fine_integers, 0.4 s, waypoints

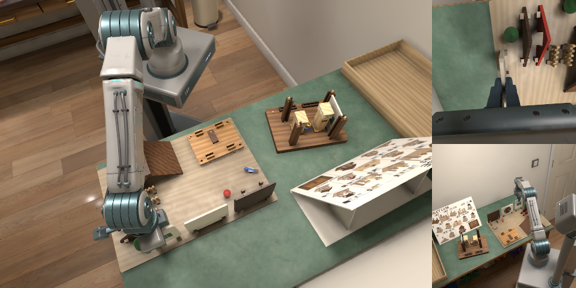R 354 -579 143, 0 0 -100, -73 68 0, 6. Base. Camera 583 -628 841, -24 43 -87, 92 39 -6
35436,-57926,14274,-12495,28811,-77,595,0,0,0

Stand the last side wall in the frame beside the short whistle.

35515,-57596,22338,-12504,28809,-65,0,-1,-2,2
